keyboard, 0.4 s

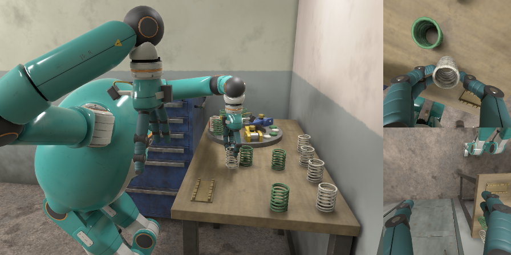R -85 218 525, 0 100 0, 17 0 98, 126, tips 0 -75 146, 12 74 147, -12 74 147. L 144 403 950, 0 100 0, 20 0 -98, 40, tips 0 28 144, 12 -30 146, -12 -29 146. Base. Camera 1287, -1 31 95, 100 2 0

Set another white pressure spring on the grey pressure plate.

L> d2 r74 w46 q26 x15 thumb 0 3 2 index 0 -2 1 middle 0 -2 1
